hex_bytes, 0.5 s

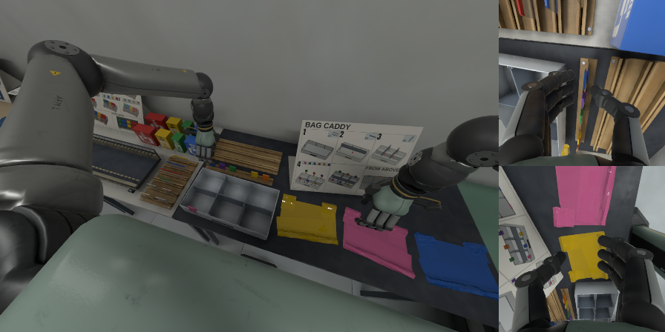R 354 490 180, 0 100 0, -30 0 -95, 50, tips 0 -35 145, 23 33 146, 0 33 146, -23 33 146. L -176 581 464, -5 98 -17, 29 18 94, 24, tips 0 22 145, 23 -20 146, 0 -20 147, -23 -20 146. Base. Head 17 54. Camera 1423, 0 82 58, 100 0 0

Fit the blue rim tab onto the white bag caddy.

8008008008008008009AD80080080080080080080080080080080080080985996F800800800F678007807FE800868801800880801800865801800800800800800
